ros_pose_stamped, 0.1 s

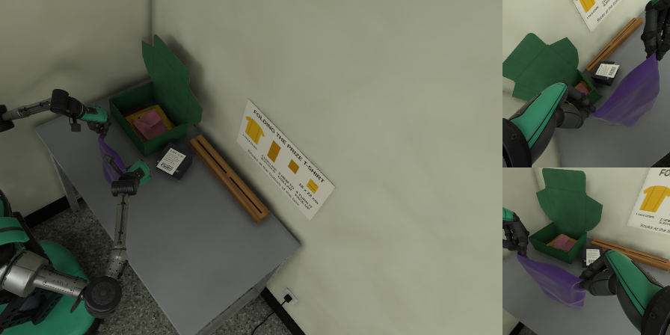R 497 -84 251, -6 55 -83, 99 11 0, 0, tips 14 40 125, 21 50 126, 5 49 125, -13 47 122, -28 49 109. L 495 107 264, -1 -2 -100, -98 20 0, 0, tips 14 -53 119, 27 -51 125, 3 -57 126, -12 -49 122, -27 -50 109. Base. Camera 131 -797 1534, 48 30 -82, 74 -65 19
right_pose: {position: {x: 0.4972, y: -0.0841, z: 0.2508}, orientation: {x: -0.639, y: -0.713, z: -0.190, w: 0.216}}
right_gripper: {position: 0.0000}
right_thumb: {thumb_x: 0.0136, thumb_y: 0.0402, thumb_z: 0.1254}
right_index: {index_x: 0.0214, index_y: 0.0503, index_z: 0.1257}
right_middle: {middle_x: 0.0054, middle_y: 0.0487, middle_z: 0.1249}
right_ring: {ring_x: -0.0127, ring_y: 0.0472, ring_z: 0.1218}
right_little: {little_x: -0.0278, little_y: 0.0488, little_z: 0.1091}
left_pose: {position: {x: 0.4949, y: 0.1075, z: 0.2644}, orientation: {x: 0.630, y: -0.776, z: 0.004, w: 0.007}}
left_gripper: {position: 0.0000}
left_thumb: {thumb_x: 0.0142, thumb_y: -0.0531, thumb_z: 0.1194}
left_index: {index_x: 0.0273, index_y: -0.0511, index_z: 0.1249}
left_middle: {middle_x: 0.0032, middle_y: -0.0568, middle_z: 0.1259}
left_ring: {ring_x: -0.0122, ring_y: -0.0485, ring_z: 0.1218}
left_little: {little_x: -0.0273, little_y: -0.0503, little_z: 0.1092}
base: {forward: 0.0000, left: 0.0000, turn_left: 0.000}

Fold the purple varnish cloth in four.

right_pose: {position: {x: 0.5029, y: -0.0853, z: 0.2542}, orientation: {x: -0.656, y: -0.702, z: -0.191, w: 0.203}}
right_gripper: {position: 0.0001}
right_thumb: {thumb_x: 0.0196, thumb_y: 0.0782, thumb_z: 0.1061}
right_index: {index_x: 0.0188, index_y: 0.0296, index_z: 0.1157}
right_middle: {middle_x: 0.0050, middle_y: 0.0395, middle_z: 0.1198}
right_ring: {ring_x: -0.0127, ring_y: 0.0475, ring_z: 0.1218}
left_pose: {position: {x: 0.5012, y: 0.1097, z: 0.2591}, orientation: {x: 0.660, y: -0.751, z: -0.002, w: 0.002}}
left_thumb: {thumb_x: 0.0192, thumb_y: -0.0710, thumb_z: 0.1085}
left_index: {index_x: 0.0198, index_y: -0.0369, index_z: 0.1179}
left_middle: {middle_x: 0.0045, middle_y: -0.0456, middle_z: 0.1205}
